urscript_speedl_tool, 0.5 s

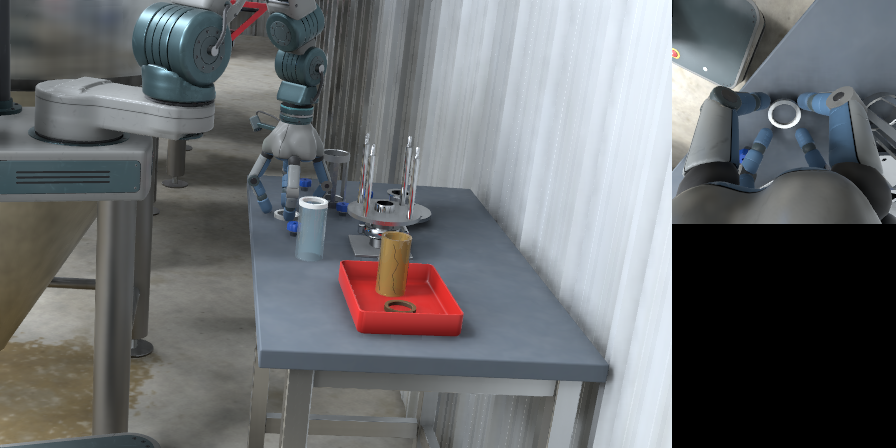R -34 555 1776, 0 100 -1, 99 0 10, 56, tips 0 -38 158, 37 0 158, 0 37 158, -37 0 158. Camera 577, 3 31 95, 100 -10 0

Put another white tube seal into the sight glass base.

speedl(in_tool([0.001, 0.000, 0.001, 0.00, 0.00, 0.00]), a=5)
rq_move(186)
set_thumb([0.000, 0.011, 0.000])
set_index([-0.012, 0.000, 0.000])
set_middle([0.000, -0.012, 0.000])
set_ring([0.011, 0.000, -0.001])
